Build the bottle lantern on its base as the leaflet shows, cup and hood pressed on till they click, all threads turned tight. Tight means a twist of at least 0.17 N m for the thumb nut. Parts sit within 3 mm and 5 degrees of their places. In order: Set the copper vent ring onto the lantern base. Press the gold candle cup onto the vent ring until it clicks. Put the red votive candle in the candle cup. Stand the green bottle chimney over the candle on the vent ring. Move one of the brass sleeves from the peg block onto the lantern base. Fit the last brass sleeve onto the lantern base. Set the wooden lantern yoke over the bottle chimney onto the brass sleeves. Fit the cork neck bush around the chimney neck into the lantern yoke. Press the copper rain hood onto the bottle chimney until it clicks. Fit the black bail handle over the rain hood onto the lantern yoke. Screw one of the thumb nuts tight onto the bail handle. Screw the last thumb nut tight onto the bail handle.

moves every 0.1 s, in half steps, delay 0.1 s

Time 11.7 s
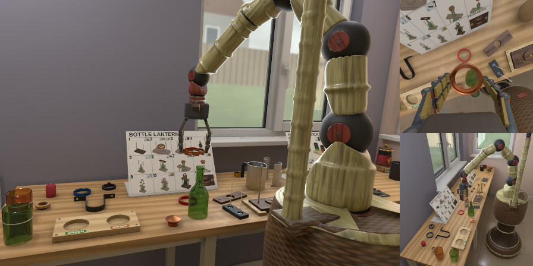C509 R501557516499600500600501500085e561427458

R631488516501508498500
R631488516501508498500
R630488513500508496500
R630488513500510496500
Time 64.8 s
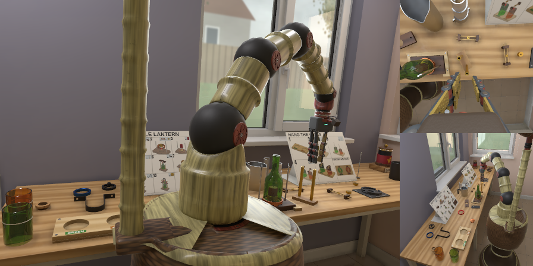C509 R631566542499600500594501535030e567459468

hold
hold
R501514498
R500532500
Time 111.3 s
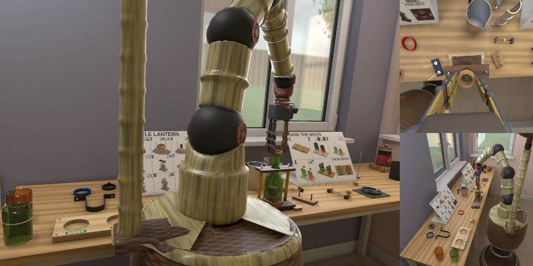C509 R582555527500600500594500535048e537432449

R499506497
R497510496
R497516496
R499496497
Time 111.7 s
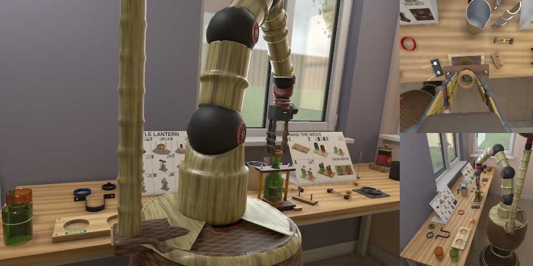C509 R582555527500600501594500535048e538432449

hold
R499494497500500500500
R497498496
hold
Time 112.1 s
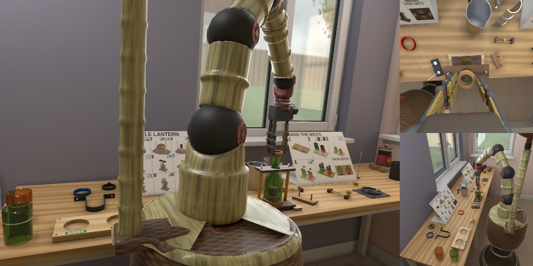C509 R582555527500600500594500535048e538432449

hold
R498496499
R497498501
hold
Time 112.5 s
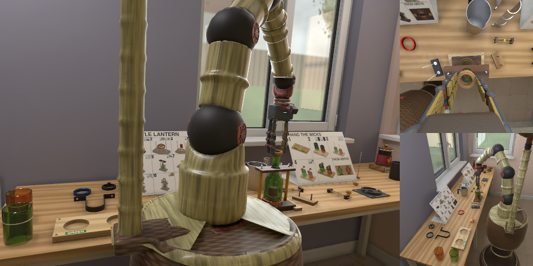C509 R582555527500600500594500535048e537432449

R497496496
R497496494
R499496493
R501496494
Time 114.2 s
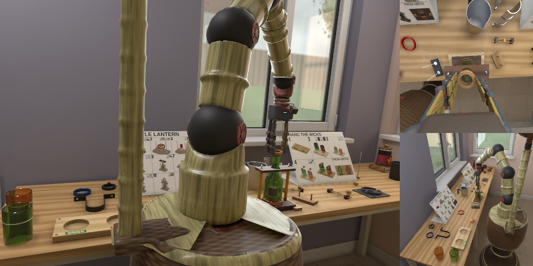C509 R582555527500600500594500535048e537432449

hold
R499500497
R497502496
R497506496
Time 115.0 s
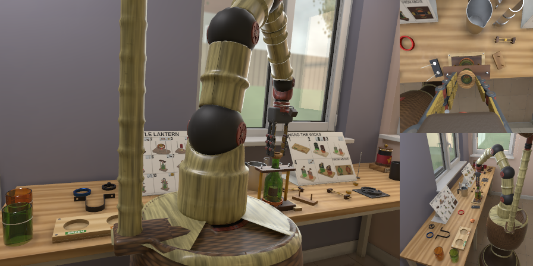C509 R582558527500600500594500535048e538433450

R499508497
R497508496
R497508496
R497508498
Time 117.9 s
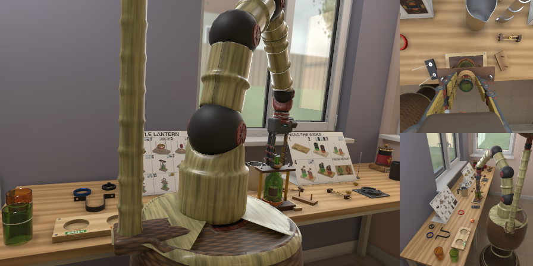C509 R583568527500600500594500535048e541437454

R499496497
hold
R499496497
hold
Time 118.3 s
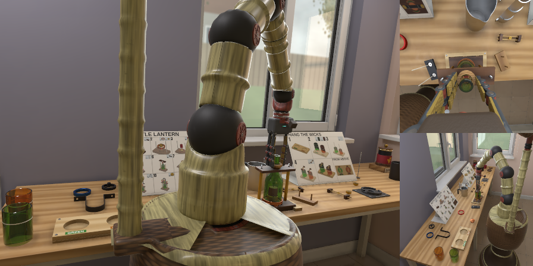C509 R583568527500600500594500535048e541437454

hold
hold
hold
hold
R497492496
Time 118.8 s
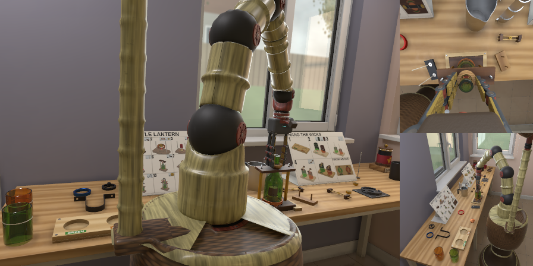C509 R583568527500600500594500535048e541437454

R497492498
R498492499
hold
hold
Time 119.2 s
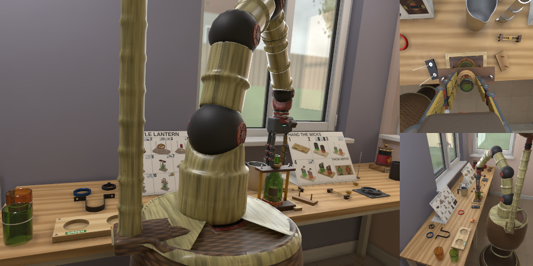C509 R583568527500600500594500535048e540437454

R499498497
R499500497
R499504497
R498506499
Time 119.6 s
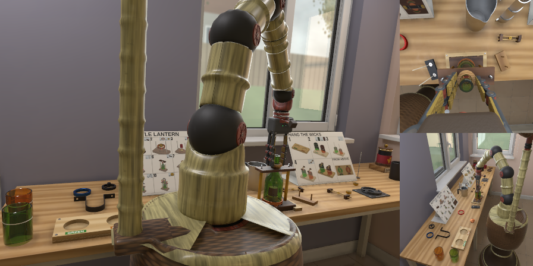C509 R583568527500600500594500535048e541437454

R498508499
R499496497
hold
hold
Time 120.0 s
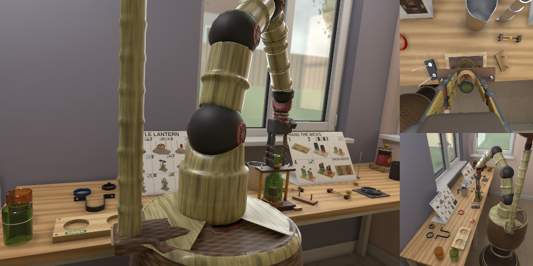C509 R583568527500600500594500535048e541437454

R497496496
hold
hold
hold
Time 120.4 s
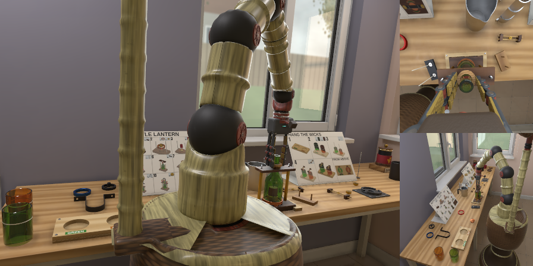C509 R583568527500600500594500535048e541437454

hold
R499498497
R499502497
R499506497
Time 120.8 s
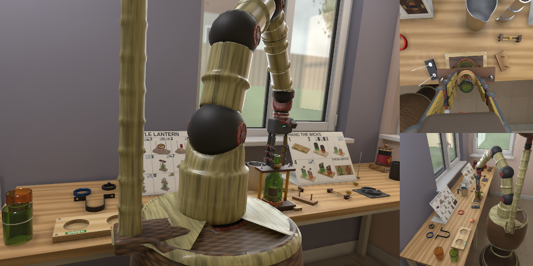C509 R583569527500600500594500535048e541437454

R499506497
R499508497
hold
hold
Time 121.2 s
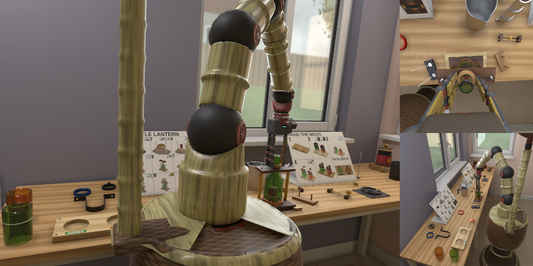C509 R583569527500600500594500535048e541438454

hold
hold
R497502498
R495500502
R494498499
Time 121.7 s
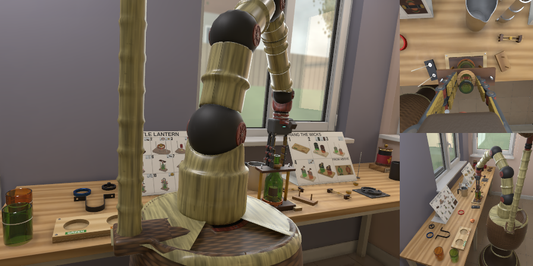C509 R583569527500600500594500535048e541438455

R494498494
R498494492
R499494490
R500496491
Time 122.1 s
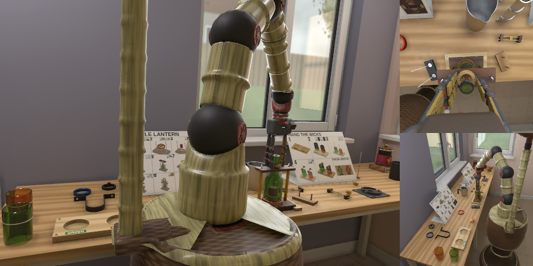C509 R582569527500600500594500535048e540437454

R502496492
R505496496
R505496498
R503496502
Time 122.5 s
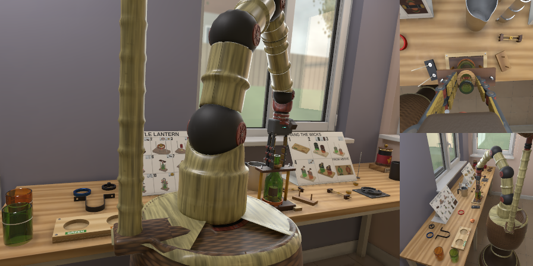C509 R583569527500600500594500535048e541437454

R501496503
R496496503
R495496502
R495496497
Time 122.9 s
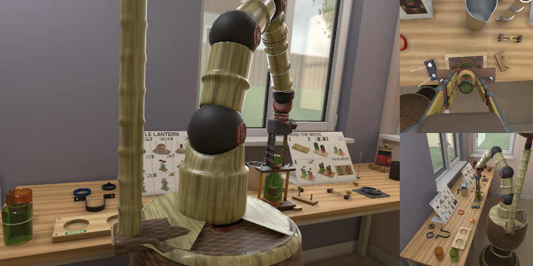C509 R583569528500600500594500535048e541438455

R498496495
R499496493
hold
hold
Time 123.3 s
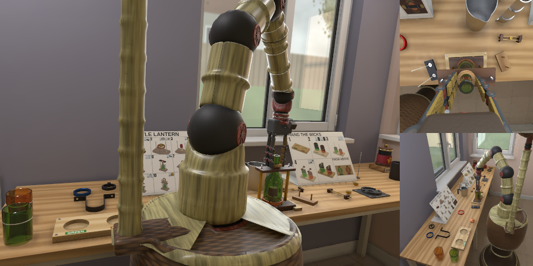C509 R583569527500600500594500535048e541437454

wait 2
R499500497
R497504496
R497504496
R497502496
hold
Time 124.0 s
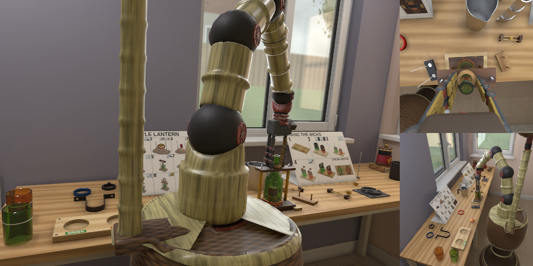C509 R582570527500600500594500535048e541438455

hold
R499498497
R497496496500500500517
hold
R499496497
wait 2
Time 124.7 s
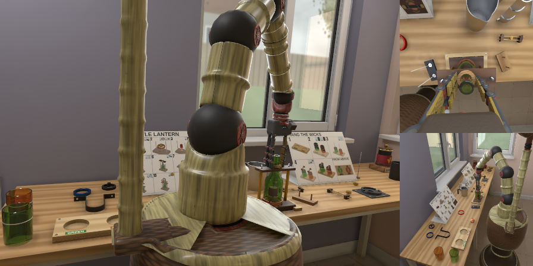C509 R582570527500600500594500535049e541438454

hold
hold
hold
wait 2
R499482497
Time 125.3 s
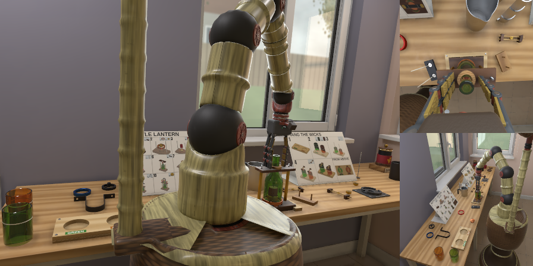C509 R582570527500600500594500535065e541438455

R499466497
R498440499
R497424496
R498410499
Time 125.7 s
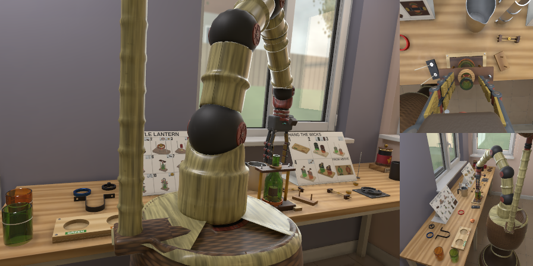C509 R582562527500600500594500535065e538434450

R499412497
R500430500
R499454497
R498478499
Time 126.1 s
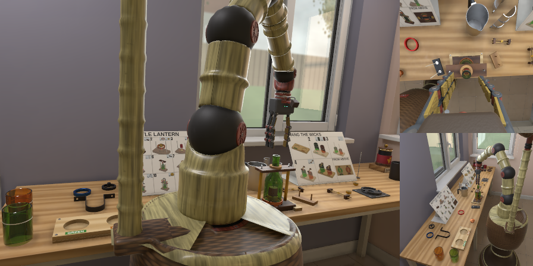C509 R582547527500600501594500535065e536430446

R498490499
hold
hold
hold
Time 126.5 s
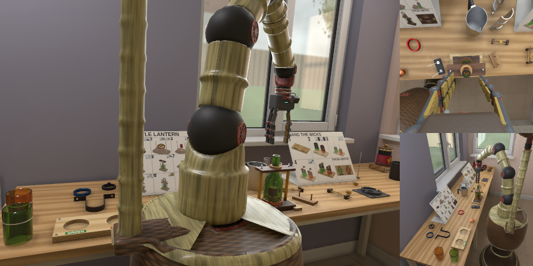C509 R582545527500600500594500535065e536429446

B500496500
B500489500
B499481500
R505500498 B499473500
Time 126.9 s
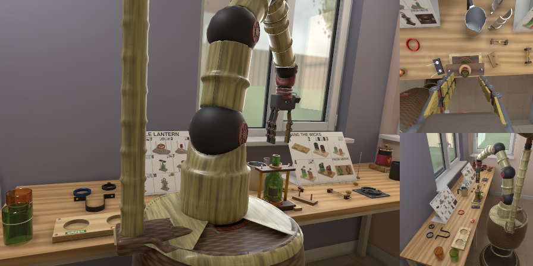C509 R584544528500600500594500535065e538429446

B499466500
B499459500
B498453501
B498448501
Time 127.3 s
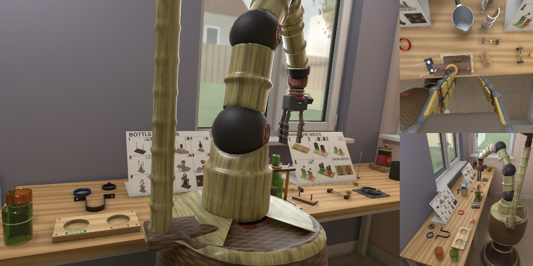C509 R599545532500600500594500535065e551429450

B498444500
B498440500
B498437500
B498436500
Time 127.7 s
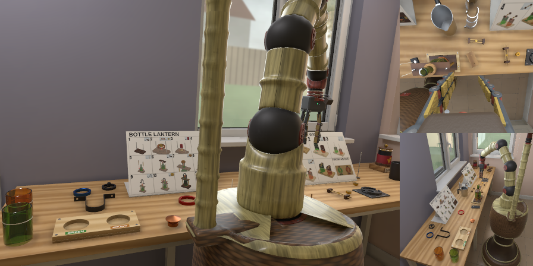C509 R622545539500600500594500535065e572429457

B498436500
B497437501
B497439501
B498442500
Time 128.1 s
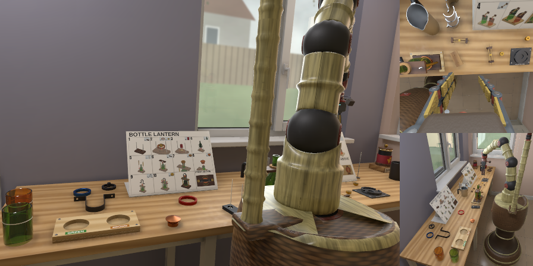C509 R647545546500600500594500535065e597429464

B499446500
B499451500
B498456500
B498463500
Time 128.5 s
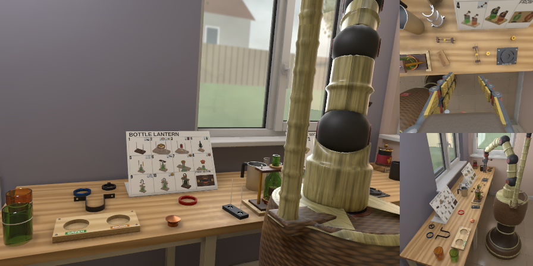C509 R667545553500600500594500535065e619429471

B499470500
B499478500
B499486500
hold
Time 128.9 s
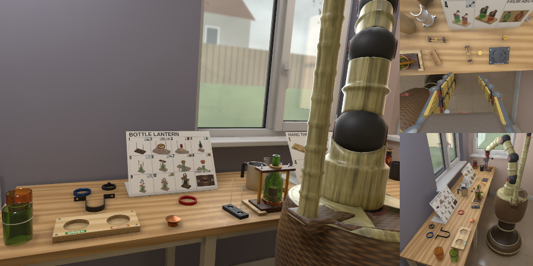C509 R678545556499600500594500535065e631429474

hold
hold
R499478497
R496464495500500500506
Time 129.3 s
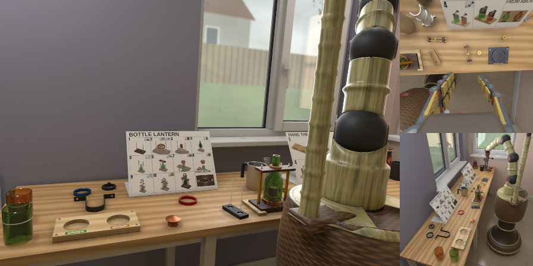C509 R679545556500600500594500535065e632429474

R458470481
R415494464
R387506453
R380508449
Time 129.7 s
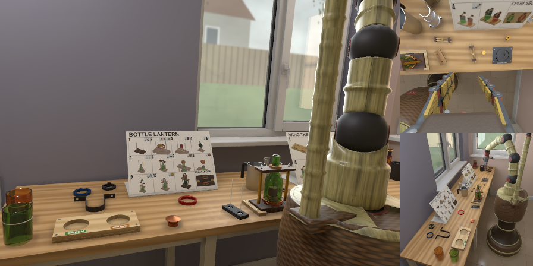C509 R668541551500600500594500535068e627425469

R379508451
R379510451
R379510451
R380510449
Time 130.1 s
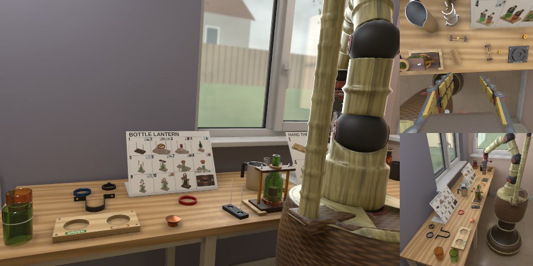C509 R643544542501600501594499535071e616421458

R378510448
R377508450
R377508450
R379510451
